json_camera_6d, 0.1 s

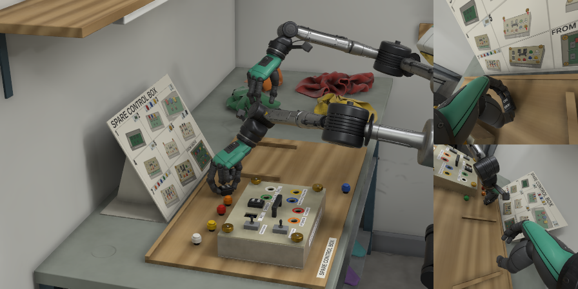R 144 -128 2155, 2 92 39, -77 26 -58, 37, tips 15 21 124, 23 72 125, 6 73 125, -10 40 66, -21 39 60. L 24 115 1970, 2 92 38, 92 -17 35, 34, tips 15 -23 124, 24 -72 125, 6 -72 125, -10 -40 64, -21 -40 57. Base. Camera 898, -2 -92 -38
{"right": {"position": [0.144, -0.128, 2.155], "rotation": [0.634, 0.288, -0.718, -0.773, 0.263, -0.577], "gripper": 0.037, "thumb": [0.015, 0.021, 0.124], "index": [0.023, 0.072, 0.125], "middle": [0.006, 0.073, 0.125], "ring": [-0.010, 0.040, 0.066], "little": [-0.021, 0.039, 0.060]}, "left": {"position": [0.024, 0.115, 1.970], "rotation": [-0.385, -0.344, 0.857, 0.923, -0.166, 0.348], "gripper": 0.034, "thumb": [0.015, -0.023, 0.124], "index": [0.024, -0.072, 0.125], "middle": [0.006, -0.072, 0.125], "ring": [-0.010, -0.040, 0.064], "little": [-0.021, -0.040, 0.057]}, "base": [0.000, 0.000, 0.000]}

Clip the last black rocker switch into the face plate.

{"right": {"position": [0.144, -0.128, 2.154], "rotation": [0.634, 0.289, -0.718, -0.773, 0.262, -0.578], "gripper": 0.037, "thumb": [0.015, 0.021, 0.124], "index": [0.023, 0.073, 0.125], "middle": [0.006, 0.073, 0.125], "ring": [-0.010, 0.040, 0.066], "little": [-0.021, 0.039, 0.059]}, "left": {"position": [0.024, 0.108, 1.968], "rotation": [-0.385, -0.344, 0.857, 0.923, -0.166, 0.347], "gripper": 0.019, "thumb": [0.016, -0.033, 0.122], "index": [0.024, -0.065, 0.124], "middle": [0.006, -0.066, 0.124], "ring": [-0.010, -0.040, 0.061], "little": [-0.020, -0.040, 0.056]}, "base": [0.000, 0.000, 0.000]}
